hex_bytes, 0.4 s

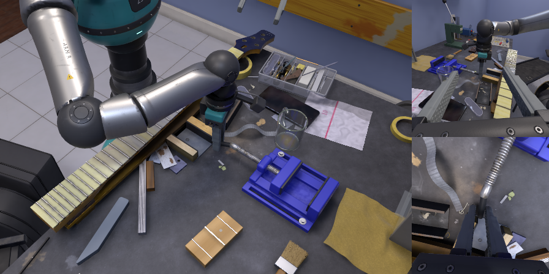R 30 697 556, 0 100 0, -36 0 -93, 16. L 128 504 801, -32 17 -93, -94 -18 29, 80. Camera 719, 0 77 63, 100 0 0

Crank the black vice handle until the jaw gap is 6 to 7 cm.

800800800800800800E21800800800800800800000
